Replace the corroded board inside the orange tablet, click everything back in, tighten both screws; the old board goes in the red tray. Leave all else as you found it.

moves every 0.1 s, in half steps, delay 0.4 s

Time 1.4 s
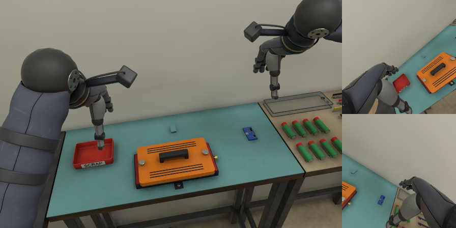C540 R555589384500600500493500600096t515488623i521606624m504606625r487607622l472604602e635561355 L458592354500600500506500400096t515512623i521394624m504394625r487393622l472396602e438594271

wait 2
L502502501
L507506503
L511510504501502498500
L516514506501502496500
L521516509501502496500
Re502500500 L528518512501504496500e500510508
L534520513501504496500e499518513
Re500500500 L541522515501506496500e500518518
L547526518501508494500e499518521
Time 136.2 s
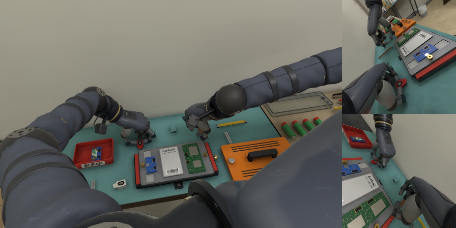C540 R514639392498600503444496583007t518531606i518563608m506543574r490540566l479539560e606574379 L466651394500600500401500484007t518469606i518439608m506457571r490460563l479461557e437576320

R583526554502530500500e543498482 L498488500e494486501
R560540537502528500500 L500486500m500500497r500499497l500499498
R534544521502526500500 L501482498
R512530507502518500500 L505464488
R500512502 L510448473m500499499r499499499l500499499
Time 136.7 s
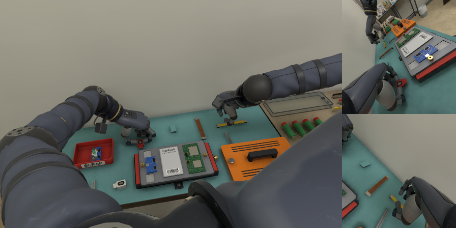C540 R538641408498600504468495595007t518531606i518563608m506543574r490540566l479539560e624572375 L466650394500600500401500484007t518469606i518438608m506457566r490460559l479460554e437576320

L522456447
L534480428500502500500e449478450
L530506437m500499499r500498499e466492463
L519524459e485506479
L509524479
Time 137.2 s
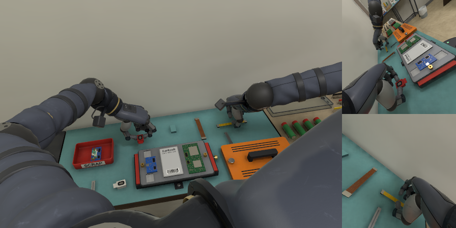C540 R545649412499600506484494598007t518531606i518563608m506543574r490540566l479539560e626576373 L468641390500600500401500484007t518469606i518438608m506456564r490459557l478459552e431571317

L504512493
L500502500
hold
hold
hold
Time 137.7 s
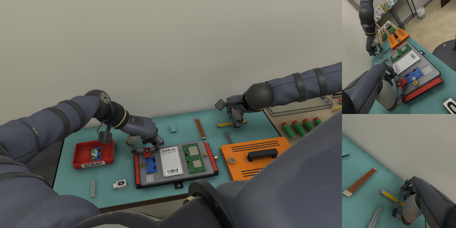C540 R545649412499600506483494598007t518531606i518563608m506543574r490540566l479539560e626576373 L474644378500600500401500485007t518469606i518438608m506455563r490457556l478459551e424569308

hold
R500510500 L499502502500502500500
R502520500 L499504504
R501520498 L500504502500502500500
R500512500
L500504500
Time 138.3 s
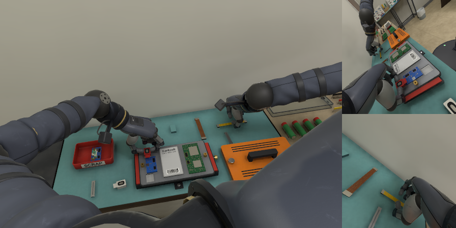C540 R545649412499600506483494598007t518531606i518563608m506543574r490540566l479539560e626576373 L474644378500600500401500485007t518469606i518438608m506455563r490457556l478459551e424569308

R500502500 L500506500
L500510500
L500512500
L500514500
L500520500
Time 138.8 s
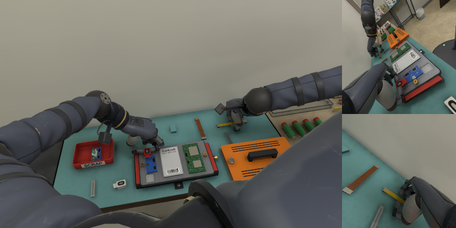C540 R545652412499600506483494598008t518531606i518563608m506543574r490540566l479539560e625578372 L474645379500600500401500486007t518469606i518438608m506455563r490457556l478459551e424570309

L500524500
L500526498
L500526498
L501524498
L501512498
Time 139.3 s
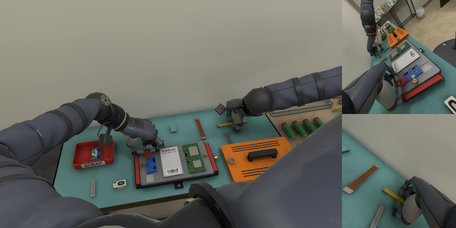C540 R545652412499600506483494598007t518531606i518563608m506543574r490540566l479539560e625578372 L473646379500600501401501486008t518469606i518438607m506455563r490457556l478459551e425571309

L501502498
L502496500
L502494500
L502494500
hold
